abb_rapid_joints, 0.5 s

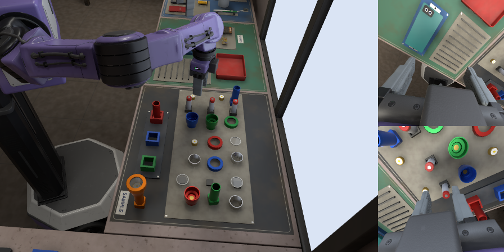R joints 116 46 55 98 81 87 -121, 524 -239 116, -1 0 -100, -65 -76 1, 41. L joints 137 -3 25 70 8 -83 50, 581 82 230, 0 0 -100, 0 -100 0, 94. Torso joints 681. Base. Camera 224 -873 722, 26 60 -75, 94 -35 4
T_ROB_R: MoveAbsJ [116.3,46.4,54.9,97.8,81.1,87.3,-121.5], vmax, fine, tool0;
T_ROB_R: g_MoveTo 41.3;
T_ROB_L: MoveAbsJ [136.9,-2.8,25.5,69.8,7.6,-82.9,50.4], vmax, fine, tool0;
T_ROB_L: g_MoveTo 94.0;
Set_torso [681.5];
Set_base [0.0,0.0,0.0];

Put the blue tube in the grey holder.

T_ROB_R: MoveAbsJ [103.4,24.1,57.9,52.8,88.9,92.5,-127.2], vmax, fine, tool0;
T_ROB_L: MoveAbsJ [136.9,-2.8,25.5,69.8,7.6,-83.0,50.4], vmax, fine, tool0;
